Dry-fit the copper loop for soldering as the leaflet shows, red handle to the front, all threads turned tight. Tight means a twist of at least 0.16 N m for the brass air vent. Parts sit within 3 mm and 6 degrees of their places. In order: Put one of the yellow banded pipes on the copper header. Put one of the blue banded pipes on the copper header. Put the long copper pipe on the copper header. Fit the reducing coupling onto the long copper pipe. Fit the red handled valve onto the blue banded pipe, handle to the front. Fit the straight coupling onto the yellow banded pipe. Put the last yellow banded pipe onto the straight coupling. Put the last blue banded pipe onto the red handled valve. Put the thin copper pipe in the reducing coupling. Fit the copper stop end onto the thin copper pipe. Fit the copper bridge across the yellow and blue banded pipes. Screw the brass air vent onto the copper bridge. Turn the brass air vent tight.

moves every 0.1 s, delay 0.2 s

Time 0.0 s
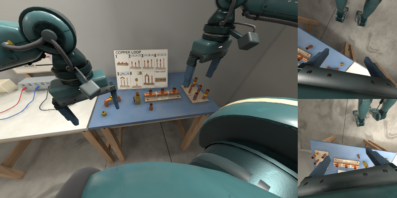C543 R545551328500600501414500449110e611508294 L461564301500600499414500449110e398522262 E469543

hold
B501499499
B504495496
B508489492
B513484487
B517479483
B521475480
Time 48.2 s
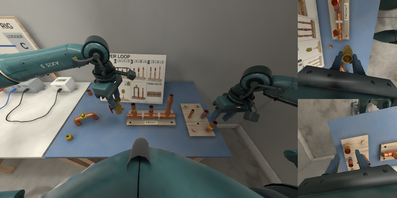C546 R577598311500600500400500494048e632543259 L470579323500600500496500400029e399533296 E496546

L538481507500462499500
L541485508501462499500
L543488510501463500500
L543496510500466500500
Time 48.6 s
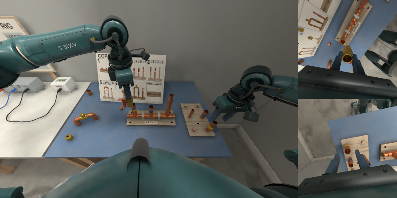C546 R577598311500600500400500494048e632543259 L484572325500600500543500410029e413527303 E496546

L540505509500470499500
L527514506500478499500
L512518502500487500500
L503515501501494500500
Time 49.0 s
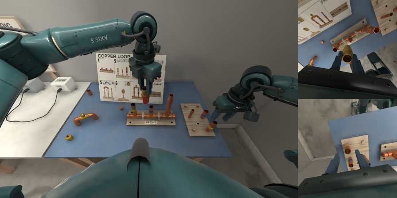C546 R577598311500600500400500494048e632543259 L499573329500600499576500435029e428526307 E496546

L500510500
L500506500500500500500
L500504500
hold
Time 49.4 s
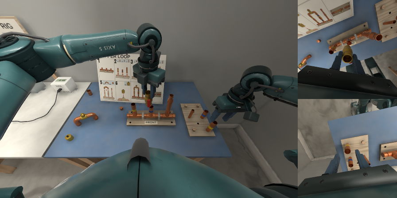C546 R577598311500600500400500494048e632543259 L500578329500600500580500440029e428528308 E496546

hold
hold
L504502503
L508505507499500500500
L509509507
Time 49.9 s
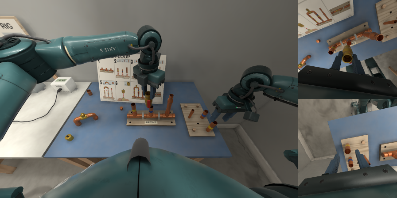C546 R577598311500600500400500494048e632543259 L501579329500600500580500440029e429528308 E496546

L507511505
L504511503
L501511501
L500511500
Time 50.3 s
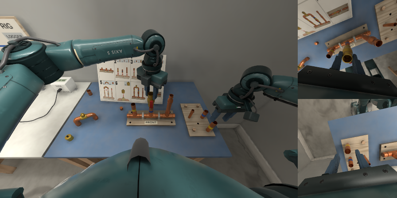C546 R577598311500600500400500494048e632543259 L504583332500600499580499440029e433531309 E496546

L500511500
L500509500
L500508500
hold
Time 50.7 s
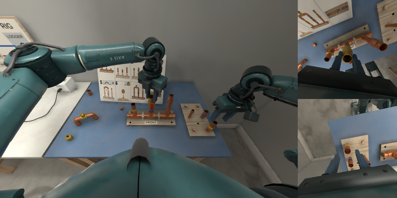C546 R577598311500600500400500494048e632543259 L504588332500600499580499439029e432533309 E496546

L500501500
hold
hold
L500500500
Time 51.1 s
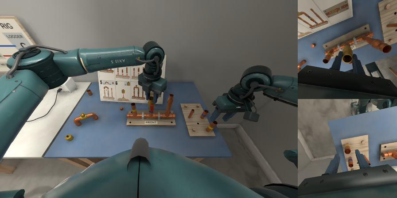C546 R577598311500600500400500494048e632543259 L504590332500600499580500439029e432534309 E496546

L500502500
L500503500
L500499500
hold
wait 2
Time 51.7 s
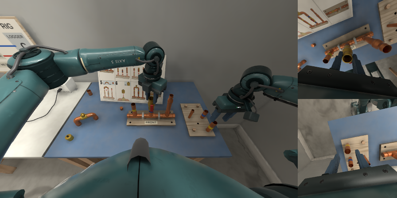C546 R577598311500600500400500494048e632543259 L504590332500600499580500439029e432534309 E496546

hold
hold
L500500500500500501516
hold
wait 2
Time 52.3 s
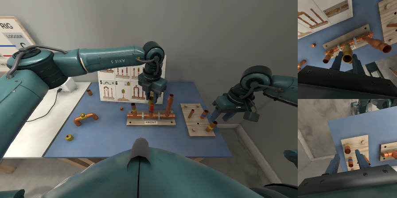C546 R577598311500600500400500494048e632543259 L504590332499600499580500439036e433534309 E496546

L500499500
L500491500
L498481500500501500506
L489473503499505500500
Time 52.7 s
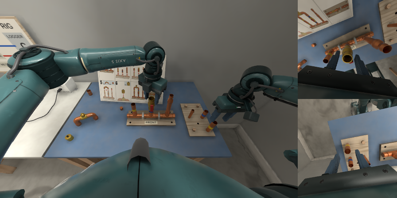C546 R577598311500600500400500494048e632543259 L504589332499600499580500439045e433533309 E496546

L477472508498511501500
L463482514498516502500
L454496517498520502500
L450505519498522503500
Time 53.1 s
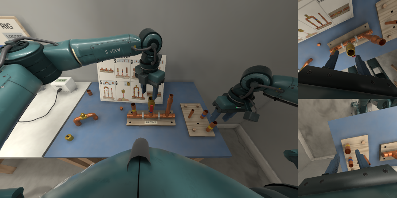C546 R577598311500600500400500494048e632543259 L497579334498600498573500431051e427529308 E496546

L448508520498524504500
L448510520498525504500
L448510520498527504500
L449509520498528504500
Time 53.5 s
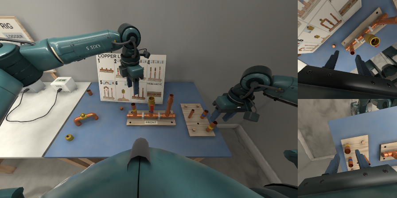C546 R577598311500600500400500494048e632543259 L476581342493600496547500412051e415531304 E496546

L449509520499529505500
L449509520500529505500
L449510521500530505500
L449509521501531505500
